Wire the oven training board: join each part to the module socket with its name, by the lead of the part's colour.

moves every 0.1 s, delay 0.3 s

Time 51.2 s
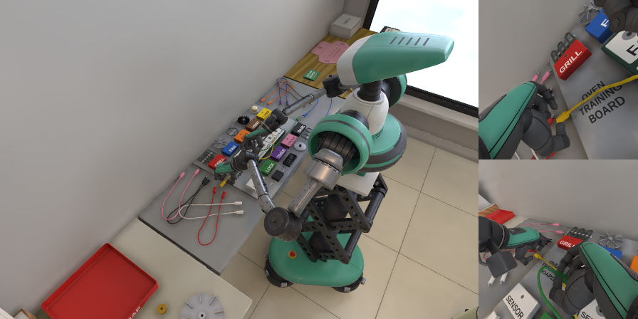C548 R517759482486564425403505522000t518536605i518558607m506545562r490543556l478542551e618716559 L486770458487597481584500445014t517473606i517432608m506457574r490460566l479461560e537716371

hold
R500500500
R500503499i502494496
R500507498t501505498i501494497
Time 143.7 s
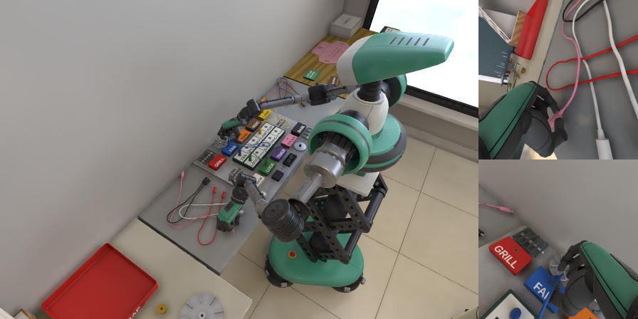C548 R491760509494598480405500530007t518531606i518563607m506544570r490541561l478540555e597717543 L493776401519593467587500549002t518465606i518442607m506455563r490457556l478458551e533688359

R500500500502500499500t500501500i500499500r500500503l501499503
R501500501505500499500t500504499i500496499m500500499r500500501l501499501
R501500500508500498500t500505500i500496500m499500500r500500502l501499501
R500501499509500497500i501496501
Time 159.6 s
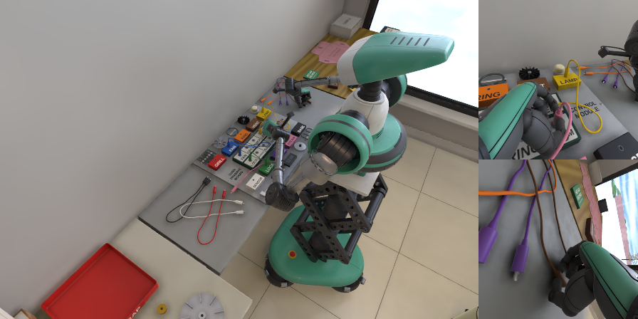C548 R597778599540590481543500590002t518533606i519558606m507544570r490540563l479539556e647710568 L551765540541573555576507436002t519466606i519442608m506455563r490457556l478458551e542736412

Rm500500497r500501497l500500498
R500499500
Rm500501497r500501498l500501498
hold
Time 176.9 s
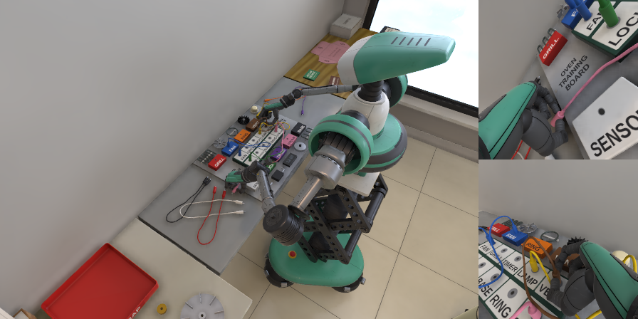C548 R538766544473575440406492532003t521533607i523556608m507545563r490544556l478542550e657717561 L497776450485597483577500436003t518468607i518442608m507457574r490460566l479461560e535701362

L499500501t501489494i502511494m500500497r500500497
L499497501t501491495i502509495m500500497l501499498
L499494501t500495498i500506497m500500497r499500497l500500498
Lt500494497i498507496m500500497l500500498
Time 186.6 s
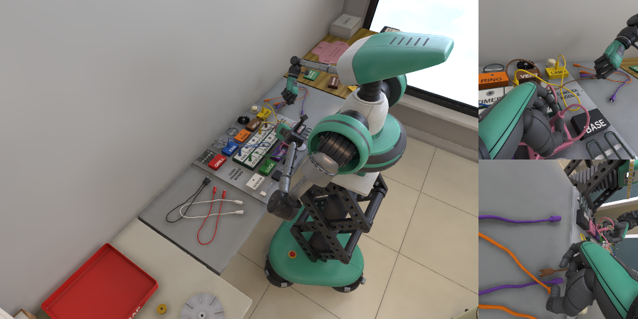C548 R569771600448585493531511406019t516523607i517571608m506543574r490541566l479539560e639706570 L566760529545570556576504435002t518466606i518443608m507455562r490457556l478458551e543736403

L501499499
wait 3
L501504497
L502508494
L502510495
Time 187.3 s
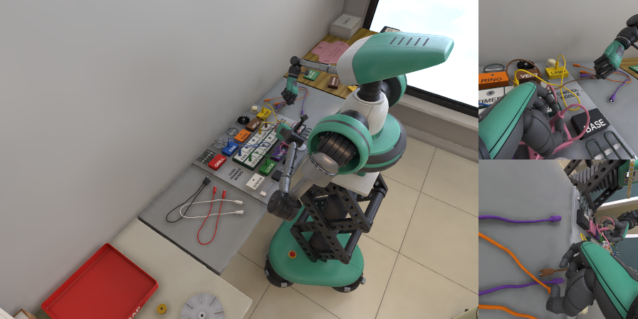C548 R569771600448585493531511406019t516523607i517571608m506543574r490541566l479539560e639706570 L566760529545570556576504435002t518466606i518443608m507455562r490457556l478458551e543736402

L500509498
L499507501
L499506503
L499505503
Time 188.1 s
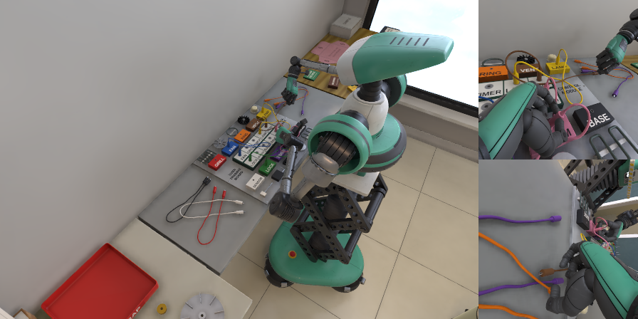C548 R569771600448585493531511406019t516523607i517571608m506543574r490541566l479539560e639706570 L566765528545570556576504435002t518466606i519443608m507455562r490457556l478458551e545737401

L495502494
L494502493
L494503493
L496503495
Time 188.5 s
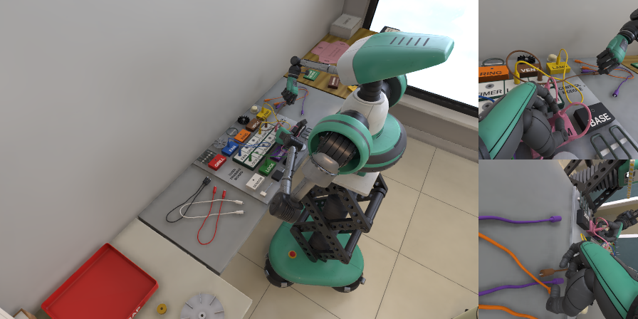C548 R569771600448585493531511406019t516523607i517571608m506543574r490541566l479539560e639706570 L566765528545570556576504435002t519466606i519443608m507455562r490457556l478458551e545737401

hold
hold
L498503496496499502500
L497503495493499504500
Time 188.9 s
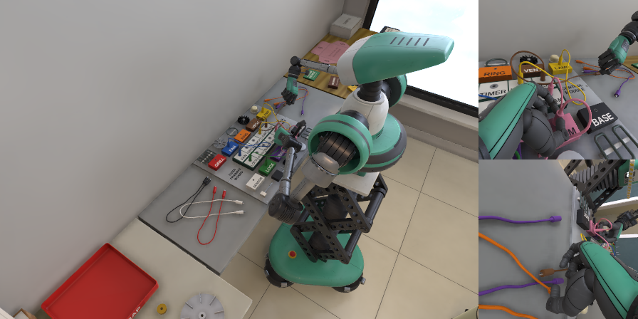C548 R569771600448585493531511406019t516523607i517571608m506543574r490541566l479539560e639706570 L564765526545569556576504435002t520466606i519443608m507455562r490457556l478458551e544736399

L498503496494500504500
L500504499
L500505499
L500506499
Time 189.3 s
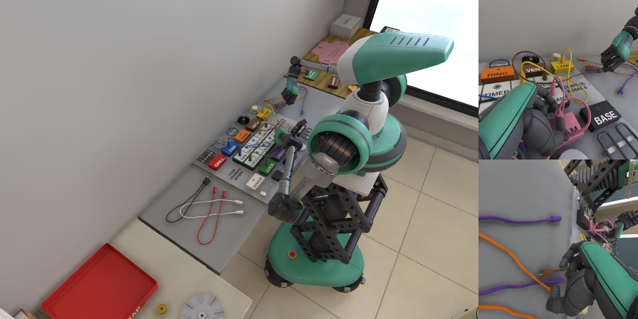C548 R569771600448585493531511406019t516523607i517571608m506543574r490541566l479539560e639706570 L564765525542574553576503435003t520466606i519442608m507455562r490457556l478458551e543736400

hold
hold
hold
L500504499t499494497i501507497
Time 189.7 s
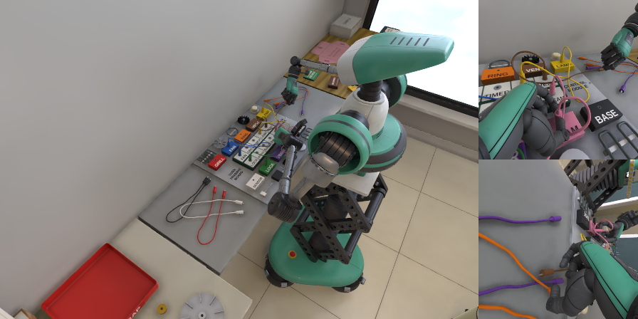C548 R569771600448585493531511406019t516523607i517571608m506543574r490541566l479539560e639706570 L564765526541574552576504435003t520466606i519442608m507455562r490457556l478458551e543736400

L500502499499499501500t499500500i500501500
L501501500494499504500t500501500i500499500e497499508
L502501500489500507500t500502500i500498500
L503500502487500509500t500503500i500498500
L503500502486500510500t500503500i500497500
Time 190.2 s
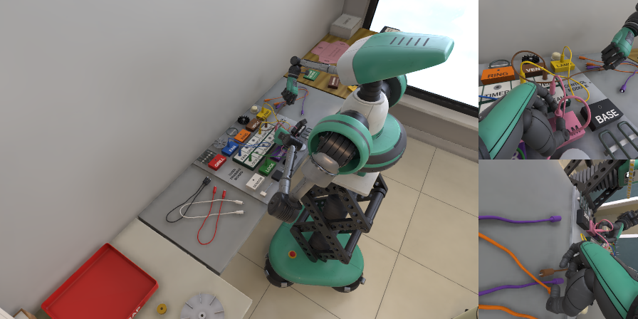C548 R569771600448585493531511406019t516523607i517571608m506543574r490541566l479539560e639706570 L564766525540575552576504435003t520467606i518442608m507455562r490457556l478458551e543736401

L502494502486500510500
L501488501486500510500t499500500i499498500m500501503r500501502l500501501
L501483501487500510500m500501506r500504504l500500503
L501482501487500509500t498499501r500501505l500501503e495496533
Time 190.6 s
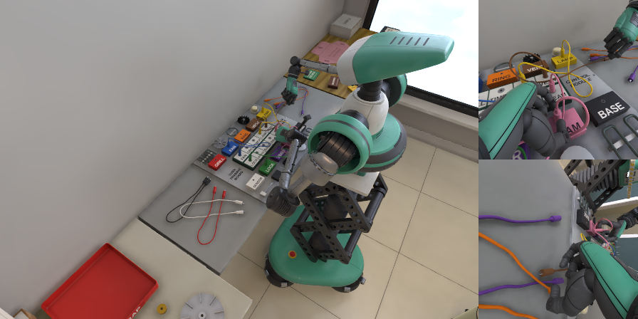C548 R569771600448585493531511406019t516523607i517571608m506543574r490541566l479539560e639706570 L564766525531586539576502435007t520470606i518439608m507455562r490457556l478458551e543736408

L501488501489500507500m500500506r500501503l501502506
L500495501492500505500m499500506r500499504
L500499500496500503500t499500500
Lr500500503l500500502
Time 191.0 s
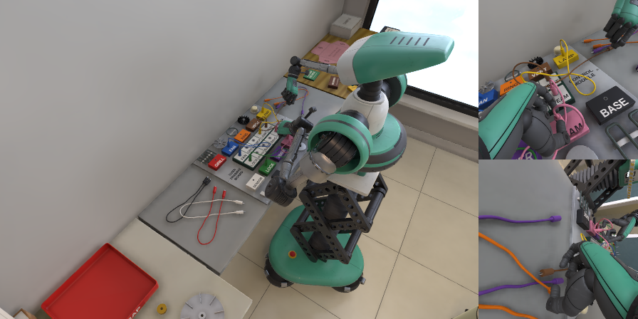C548 R569771600448585493531511406019t516523607i517571608m506543574r490541566l479539560e639706570 L564761525519596523576501435008t519470606i518437608m507456568r490459560l478459554e542736420

Lm500500501r500500502
Lm500500501
Lr500501501
L500499500498500501500t500499499i500502499r500501501
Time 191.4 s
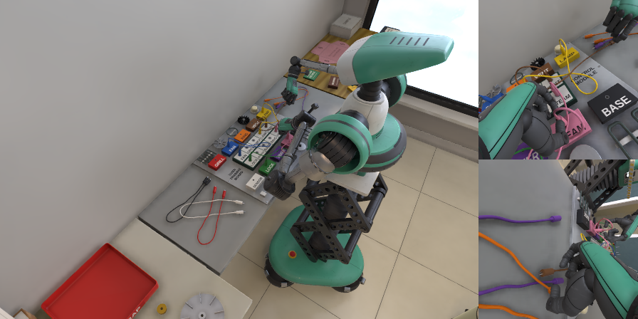C548 R569771600448585493531511406019t516523607i517571608m506543574r490541566l479539560e639706570 L564760525514598516576500435008t518469607i518437608m506456573r490459564l478461559e541735425

L500498500495500504500t500495498i501505498m500500499r500501500l501500499
L501498500493500506500t500495500i501505500m500500501r500500501l501500500
L501500500492500507500i500504501m500500501
L500503500494500505500
L500505500496500503500t500499500i500501500
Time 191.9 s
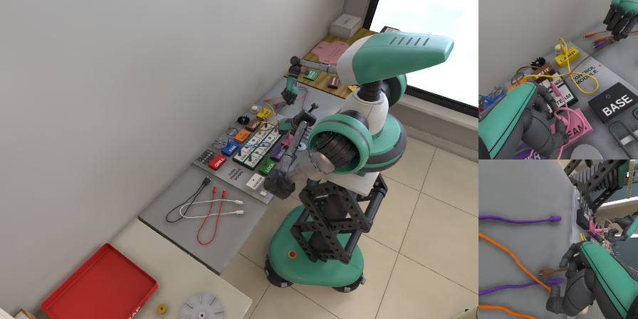C548 R569771600448585493531511406019t516523607i517571608m506543574r490541566l479539560e639706570 L564760525510599512576500435003t518467606i518440607m506457573r490460565l479461559e542735428

L500505500t500500499i501504498m500500499r500500499
L501504500t500501500i500501499m500499500r499500500
L501505499t500500499i500502499r500500499
L500507499t500497499i500504499m500500498r500500498l500500498
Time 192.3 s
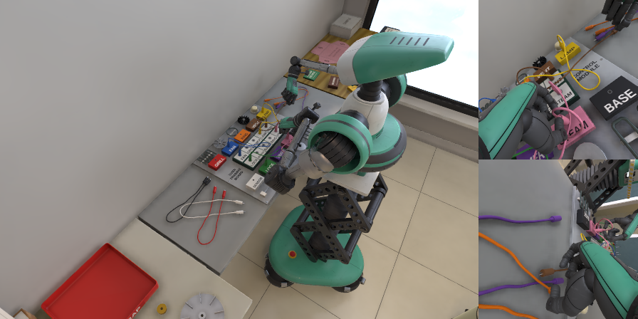C548 R569771600448585493531511406019t516523607i517571608m506543574r490541566l479539560e639706570 L564761524504600505576500435000t518464606i518442608m506457574r490460566l479461559e542734431

L500510499t501496498i501505498m500500497r500500497
L500512499t501496499m500500497r500500497l501500497
L500512498m500500497r500500497
Lt501495499i501505499m500500497r500500497l501500498
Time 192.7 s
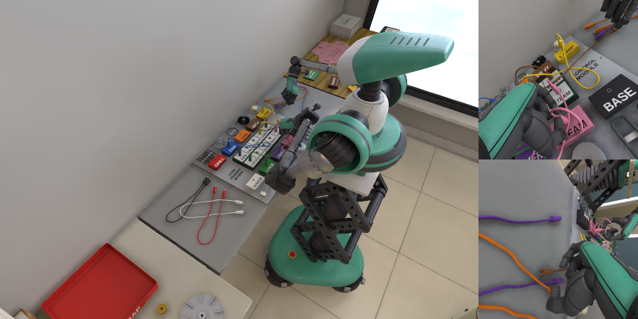C548 R569771600448585493531511406019t516523607i517571608m506543574r490541566l479539560e639706570 L564762525504600505576500435000t517464605i519444607m506456573r490460565l479461559e543734431

L500508499t501494498i501506498m500500497r500500497l500500498
Lm500500497l500500498
Lm500500497r500499497l500500498
R500498500t501503500i501497500 Lt500494499r500500498
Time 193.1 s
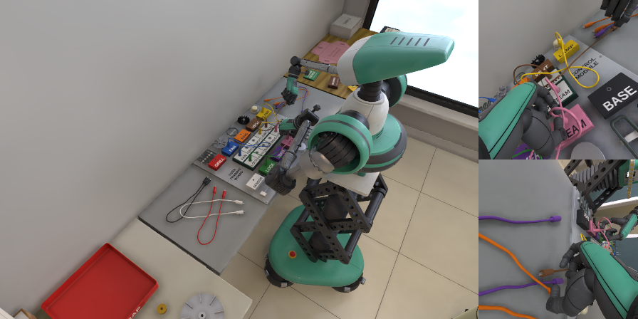C548 R569771600448585493531511406019t516523607i517571608m506543574r490541566l479539560e639706570 L564763525504600505576501435000t518464604i519445606m506456569r490460561l479461556e543735431

R500489500t500502499i500498499r500500499 L500504499t500498501i500501500m500500501r500500501l500500501
R500479501500501500500t501506498i501495498m500500498r500500498l500500498 L500501498t500505502i499493501m500500506l501501502
R500468501500504499500t500500499i500499500m500501500r500499500l501500500 L499499497t500510503i498487502m500500506r500500506l500500505
R499463499500509499500t500502499i500496499m500500499r500500499l500500499 L496496495t499511503i497487502m500500506l500500504
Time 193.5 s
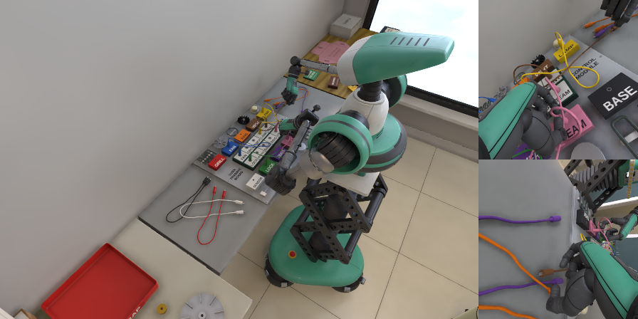C548 R569770600448585493531511406017t517524607i517569608m506543574r490541566l479539560e640706570 L564763525504600505576501435000t518464604i519444606m506456565r490460558l479461553e543735431

R499469498500514498500t500499501i500500501m500500501r500500501l500500501 L494489493t499509502i498492501m500500504r500500504
R500482498500518497500t500501500i500498499 L493482491t500504500i500498500l500500502e490495495
R500493498500520497500t501500501i500501501 L489473487500501500500t500501499r500500502
R499499498501520498500t500500501 L484465484500503500500
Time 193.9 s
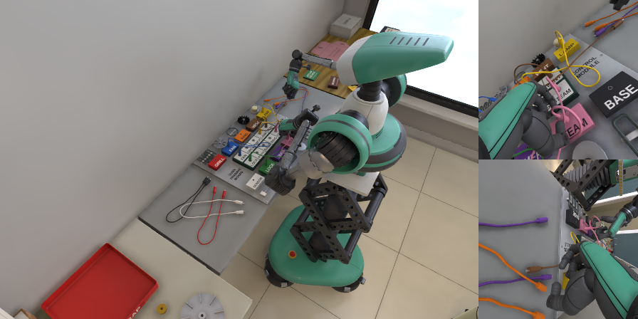C548 R569758600449586498523511403013t517527605i517566607m506543573r490540565l479539559e647702572 L563762523504600504576500435014t517473607i517432608m506456573r490460564l479461558e542734429

R499501497501520498500 L479462482497508499500
R499502497501520498500 L476465482495513498500
R499502498501520499500 L475474485495517498500
R499503498502520499500e519489499 L474484488495519497500
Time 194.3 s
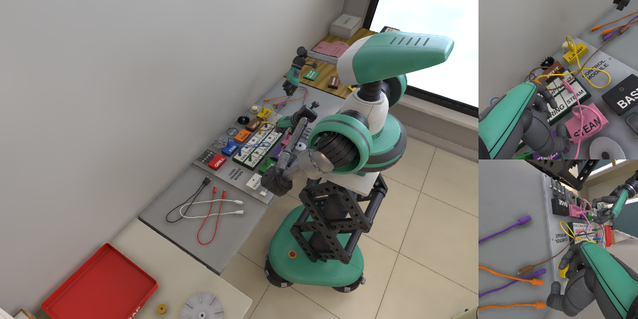C548 R569755600454588512497512401013t517527607i517567608m506543574r490540566l479539560e656701571 L558751518504600504574500433017t517475606i517431608m506456574r490460566l478461559e536731426

R499502498502520499500 L472491489496519497500
R500503497502519499500 L468494488496519497500
R500503497501519499500 L464497486497519497500
R499502498502520500500 L461497484498520496500
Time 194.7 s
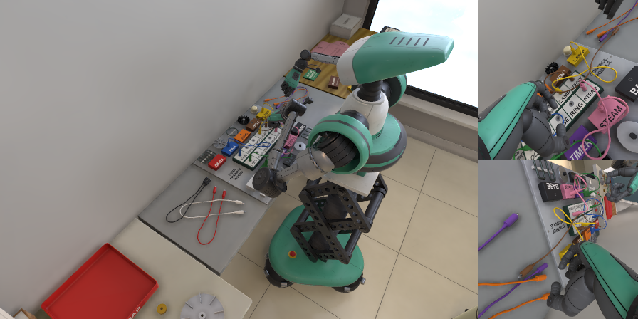C548 R569756600461589526469514406013t517527607i517567608m506543574r490540566l479539560e663697570 L548741512507600496556492418017t517475606i517431608m506456574r490460566l478461560e528725419

R499502498502520500500 L459497481500520497500
R499502498502520501500 L458497479501520497500
R500502498502520501500 L458499477502520498500
R499501498502520501500 L459500476502519498500
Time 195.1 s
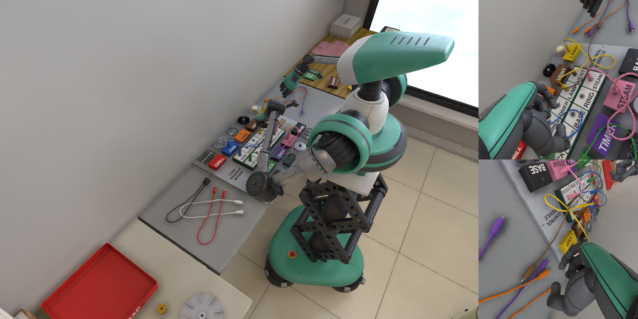C548 R569758599471588537445517418013t517527607i517567608m506543574r490540566l479539560e668693570 L533740506509599489531487406017t517475606i517431608m506456574r490460566l478461560e522719408

R500501499501520501500 L460502474503519499500
R500501499501520502500 L462503473504520499500
R500500499501520502500 L464504471505520500500
R500500499501520502500 L466505469506519501500
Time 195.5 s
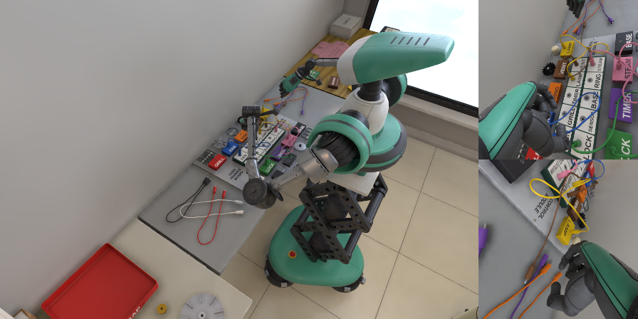C548 R569758599483587546424518437013t517527607i517567608m506543574r490540566l479539560e671690570 L516739497509599489504489401017t517475606i517431608m506456574r490460566l478461560e520713397

R500500499501520503500 L468507468506519502500
R500500499501520503500 L469509467506519503500
R500499500501520503500 L470510466507519504500
R501499501501520503500 L472511465507518504500
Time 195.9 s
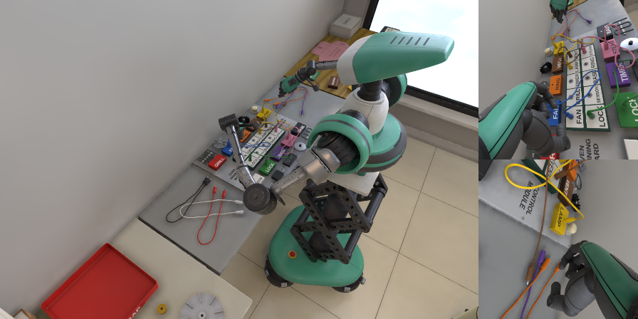C548 R569759599494586551410517461013t517527607i517567608m506543574r490540566l479539560e672690569 L501741486507600495477496403017t517475606i517431608m506456574r490460566l478461560e521709389

R501498501500520504500 L474512465508518505500
R501498500500520504500 L477512466508518505500
R501498501499521504500 L480512468508518506500
R501498501499520504500 L482512470507517506500
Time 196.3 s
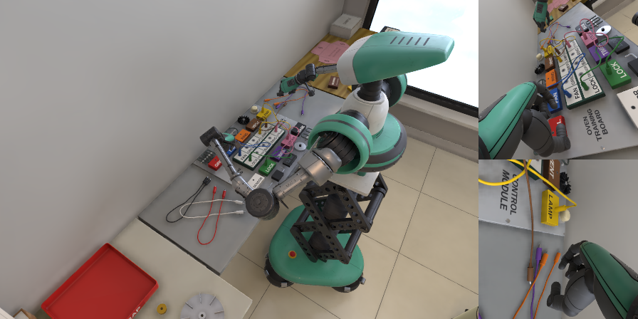C548 R570758599505585552402513487013t517527607i517567608m506543574r490540566l479539560e672692569 L489745473502600503453504412017t517475606i517431608m506456574r490460566l478461560e522708383

R501499501499520504500 L485511473507517507500
R500500501499520505500 L488510476508517508500
R500507501498520505500e492516497 L491511478508517508500
R501514501498519504500e490518496 L493513481507517508500
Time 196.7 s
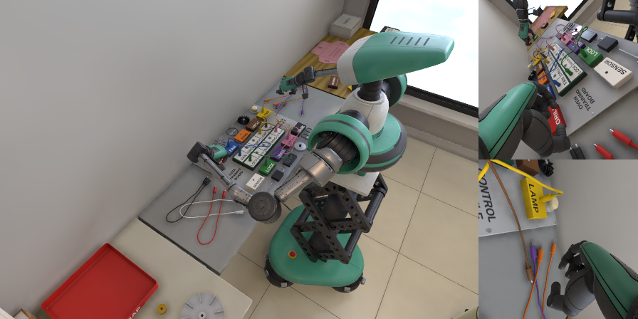C548 R571758599513586549401508512013t517527607i517567608m506543574r490540566l479539560e671696568 L481749462497599514435509424017t517475606i517431608m506456574r490460566l478461560e523707381

R501522501498518504500e489522494 L495519484507517509500
R500526500498516504500e489524492 L496523487507516509500
R500526500499511502500e491519493 L498527490507516509500
R500519500500505501500 L500528493506515509500
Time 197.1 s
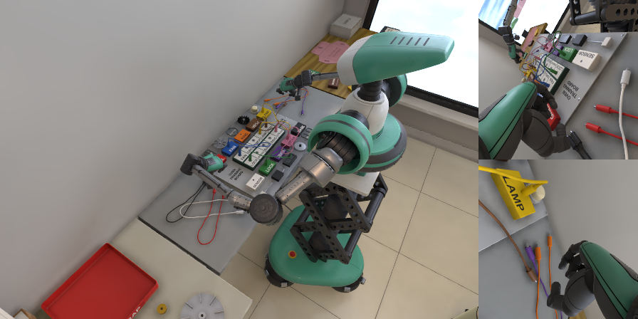C548 R571760599520588542408503539013t517527607i517567608m506543574r490540566l479539560e668702567 L477754454491596527419508442017t517475606i517431608m506456574r490460566l478461560e524708379

R500510500 L501525496504510507500
L501519498502505504500
R500500500500500500500 L500510499
L500504500
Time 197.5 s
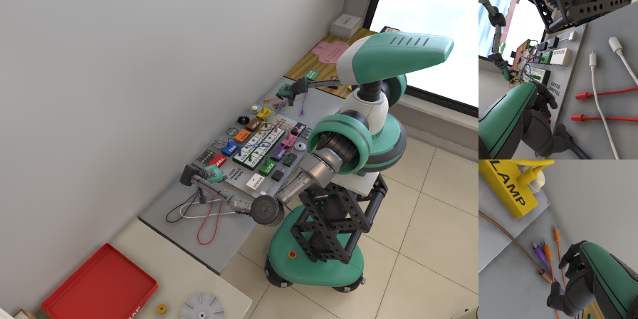C548 R571770599523590537415500553013t517527607i517567608m506543574r490540566l479539560e664710564 L475766450486591540407501464017t517475606i517431608m506456574r490460566l478461560e526711380

hold
hold
R507502513500499500500 L500504501
R513506524 L500509502
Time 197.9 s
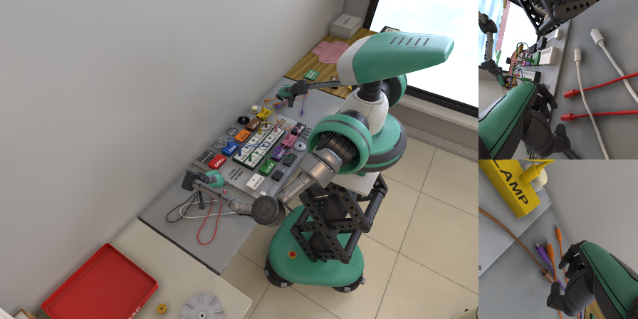C548 R571771599523590537416500554013t517527607i517567608m506543574r490540566l479539560e664710564 L475769450485590541406500467017t517475606i517431608m506456574r490460566l478461560e526712380

R514512524500499500500 L500514502
R508515513 L500515501
R501513502 L501513500
R496508493 L501509500
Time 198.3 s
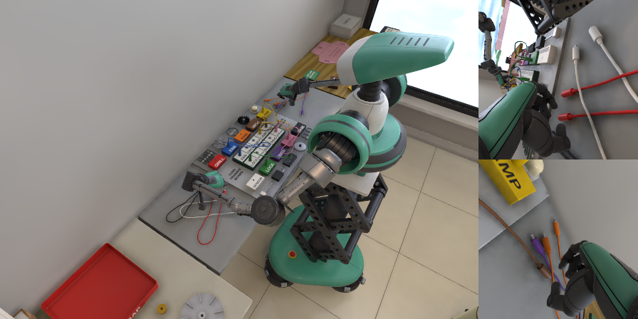C548 R575773606523590537415500553013t517527607i517567608m506543574r490540566l479539560e666708565 L475773450485590541406500466017t517475606i517431608m506456574r490460566l478461560e526713382

R493504487
R491501485
R491500484
R492500486 L500500500
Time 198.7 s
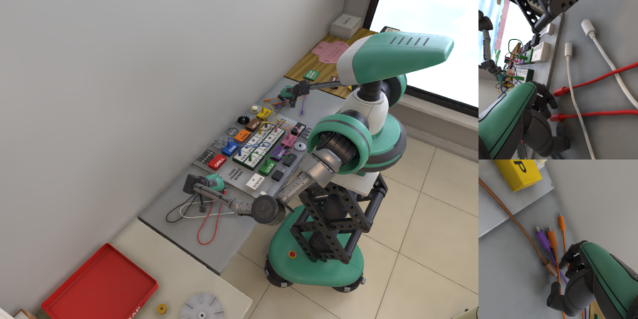C548 R574777605523590537415500552013t517527607i517567608m506543574r490540566l479539560e666709564 L475777450485590541406500466017t517475606i517431608m506456574r490460566l478461560e527714383

R496499490
R501497493
R507497495
R510499494
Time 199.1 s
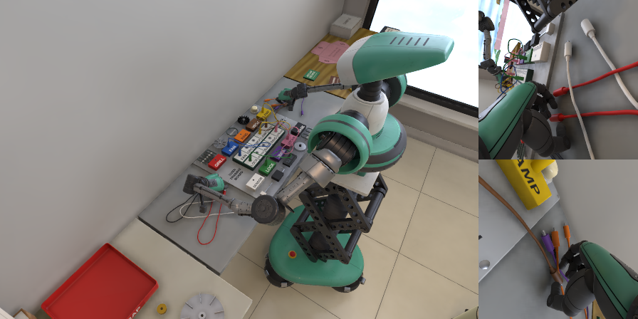C548 R571777600523590537415500552013t517527607i517567608m506543574r490540566l479539560e664712562 L475777450485590541406500466017t517475606i517431608m506456574r490460566l478461560e527714383

R510501493
R510502494
R505502497
R501502500
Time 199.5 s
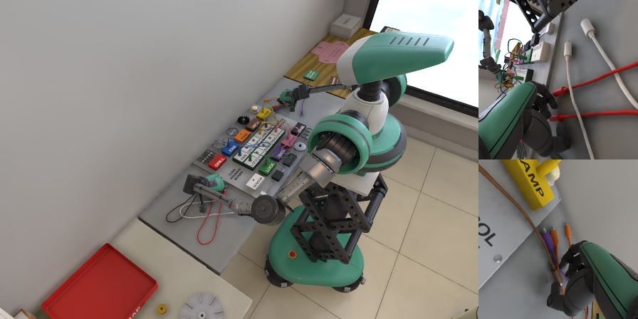C548 R574777597523590537415500552013t517527607i517567608m506543574r490540566l479539560e666711562 L475777450485590541406500466017t517475606i517431608m506456574r490460566l478461560e527714383

R498503501
R498503501
R499502501
hold
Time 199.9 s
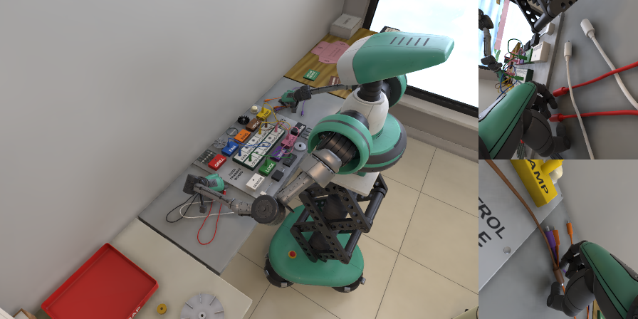C548 R575778596523590537415500552013t517527607i518567608m506543574r490540566l479539560e667711562 L475777450485590541406500466017t517475606i517431608m506456574r490460566l478461560e527714383

Ri499502501
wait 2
R499500501500503500500 L499500500t500497500i500502500
R498499502500506500500i499502501 L499501500t500497499i500503499m500500499r500500499
R498496502500509500500i499502501 L499501500t500498500i500502500m499500500
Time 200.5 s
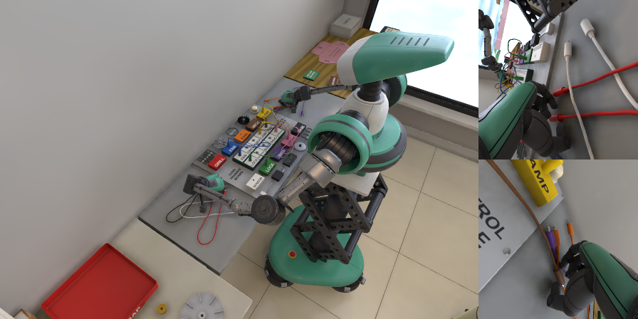C548 R575778596523590538415500552013t517527607i517566607m506543574r490540566l479539560e667711562 L475777450485590541406500466017t517475606i517431608m506456574r490460566l478461560e527714383

R500493500500511500500 Lt500497500i500505500m500500501
R504494496500512500500 Lm500500501
R507497491500511499500i500499500 Lt500497500i500504500r500500501
R509500488500510499500 Lt500497500i500503500
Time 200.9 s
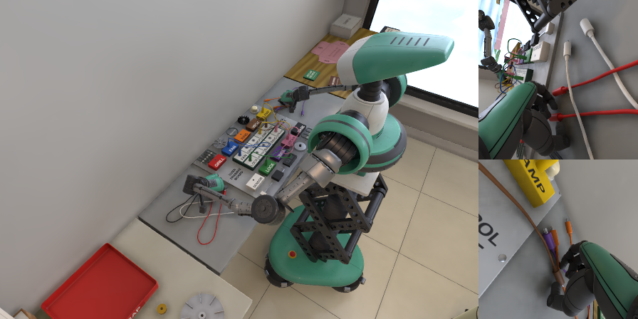C548 R574778597525590536419500558013t517527607i517568608m506543574r490540566l479539560e665713562 L475777450485590541406500466013t517473606i517433607m506456574r490460566l478461560e527715384

R510501487500510500500
R511502487500509500500 Lt500499500i500501500
R509503488500508500500 Lt501497498i501504498m500500498r500499498l500500499
R505504494500505499500 Lt501493497i501508497m500500497r500500497l501500497
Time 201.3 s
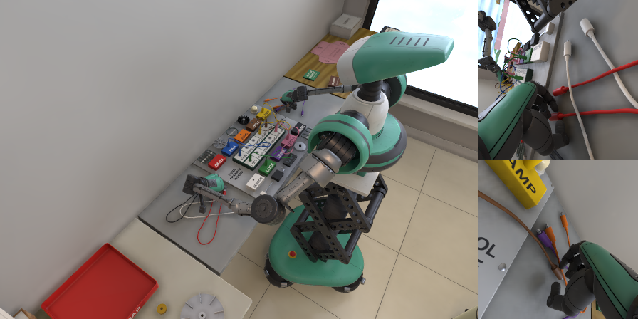C548 R577776594531590531429500570014t517527607i517568608m506543574r490540566l479539560e664716560 L475777450485590541406500466008t517470606i518437607m506457575r490460566l478461560e527715384

R501504498500503499500i500499499 Lt501491496i502510496m500500497r500500497
R499503502 Lt500496499i501505499m500500497r500500497l501499497
R499503502500501500500 Lt500499500i500502499m500500497r500500497
Lt500501500i500502499m500500497r500500497l500500498
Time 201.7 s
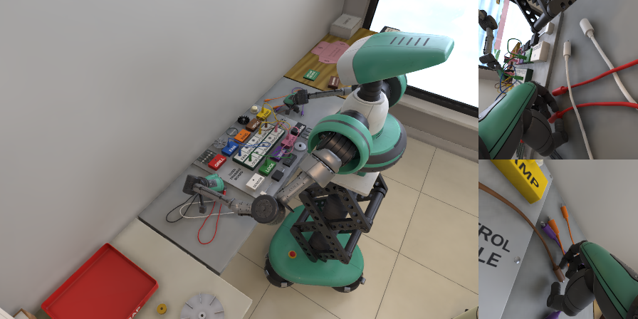C548 R580777589534590528437500577014t517527607i517568608m506543574r490540566l479539560e664718558 L475777450485590541406500466003t518466605i518440606m506457573r490460565l479461558e527715384

Li500501500m500500497l500500498
Li500502500m500499498r499499498l500499499
Rt501500500 Lt500498499i501503499m500499498l500499499
Lt500497499m500499498r500499498l500499498
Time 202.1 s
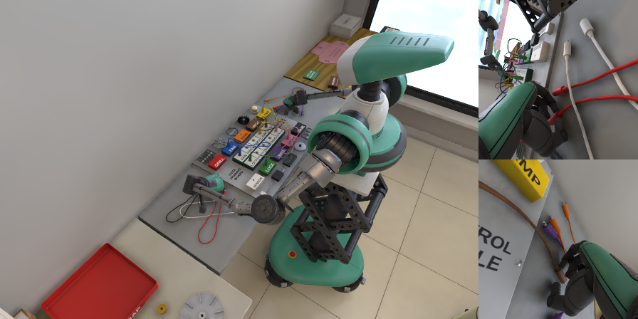C548 R580778590535590527438500578013t517527607i517567607m506543574r490540566l479539560e663719558 L475777450485590541406500466002t518466605i518441607m506457569r491460561l479460555e527715384

Lt500496499i501504498m500500497r500499498
Ri500500501 L500500500t500496499i501505498m500500497r500499498l500499498
Rt501500500 L500497500
L500494500i500505498r500499499
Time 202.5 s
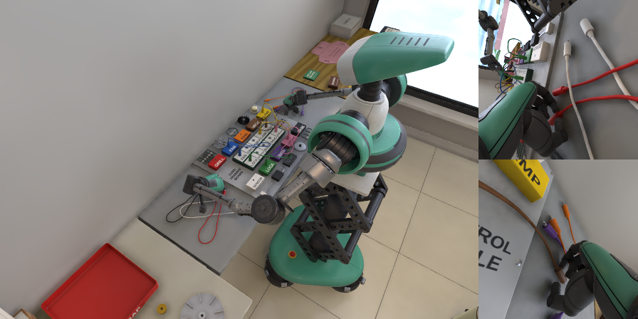C548 R580778590535590527438500578013t517527607i517567607m506543574r490540566l479539560e663719558 L475777450485590541406500466003t518466605i519441607m506456566r490459559l478459553e527715384

L500494500
Ri500501500
Rt499500500
hold
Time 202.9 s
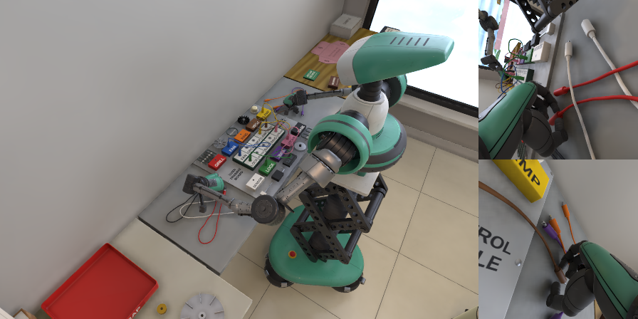C548 R580778590535590527438500578013t518527606i517567608m506543574r490540566l479539560e663719558 L475775450485590541406500466002t518466606i518442607m506456563r490458557l478458551e527714383

hold
R497500501t500502500i500499500
R495500501t501505499i501496499m500500498r500500498l500500498
Rt501508497i501493497m500500497r500500497l501500497
Rt501507497i501493497m500500497
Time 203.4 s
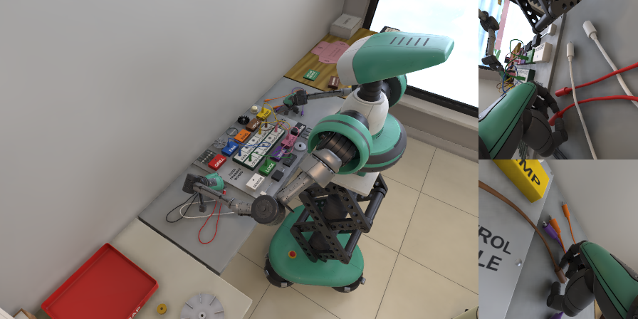C548 R580778590535590527438500578013t517527606i517567607m506543574r490540566l479539560e663719558 L475775450485590541406500466002t518466606i518442608m506456563r490458557l478458551e527714383

R500500500t501506498i501494498m500500497r500500497l501501497
Rm500500497r500500497
Rt500505498i500496499m500500497l500500498
Rt500506497i501493498m500500497r499500497l500500498
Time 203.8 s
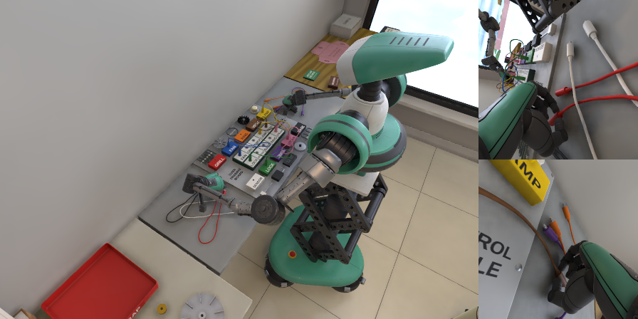C548 R579778590535590527438500578002t518534604i518561605m506543571r491540563l479539557e662719558 L475775450485590541406500466002t518466606i518442608m506456563r490458557l478458551e527714383

Rt500508497i501492498m500500497l500500498
R500498500i501491497m500500497r500501497l500501498
R501495500t501509496l500501498
R501494500t501510496i502491496m500501498r500501498
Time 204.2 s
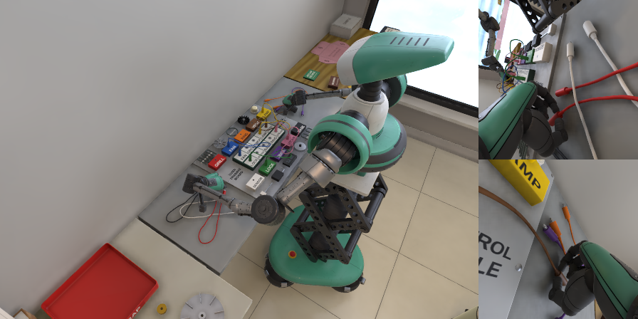C548 R579778590535590527438500578002t518535605i518560606m506543567r490540560l479540554e662719558 L475775450485590541406500466002t518466606i518442608m506456563r490458557l478458551e527714383

R500496500i502491495r499501499l500501499
hold
hold
Rt501510495m500501499r500501499
